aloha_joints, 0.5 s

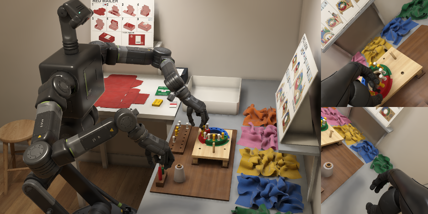R joints 34 67 -22 114 64 -75 22, 456 -351 210, 0 0 -100, 98 18 0, 30, tips 15 24 124, 23 69 126, 6 69 125, -10 40 66, -21 39 59. L joints 76 32 -85 102 41 -73 67, 526 79 139, 3 2 -100, -99 13 -3, 22, tips 15 -29 125, 24 -65 126, 6 -66 125, -10 -39 65, -22 -39 59. Torso joints 332. Base. Camera 767 -1459 1039, -23 86 -46, 97 23 -5
[1.326, 0.562, -1.487, 1.780, 0.723, -1.279, 1.168, 0.23, 0.015, -0.029, 0.125, 0.024, -0.065, 0.126, 0.006, -0.066, 0.125, -0.010, -0.039, 0.065, -0.022, -0.039, 0.059, 0.595, 1.176, -0.388, 1.995, 1.109, -1.302, 0.380, 0.31, 0.015, 0.024, 0.124, 0.023, 0.069, 0.126, 0.006, 0.069, 0.125, -0.010, 0.040, 0.066, -0.021, 0.039, 0.059, 0.332, 0.000, 0.000, 0.000]

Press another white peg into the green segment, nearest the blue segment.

[1.205, 0.690, -1.542, 2.136, 0.565, -1.402, 1.378, 0.23, 0.015, -0.029, 0.125, 0.024, -0.065, 0.126, 0.006, -0.066, 0.125, -0.010, -0.040, 0.065, -0.022, -0.039, 0.060, 0.595, 1.175, -0.389, 1.993, 1.109, -1.302, 0.379, 0.31, 0.015, 0.024, 0.124, 0.023, 0.069, 0.126, 0.006, 0.069, 0.125, -0.010, 0.040, 0.066, -0.022, 0.039, 0.059, 0.332, 0.000, 0.000, 0.000]
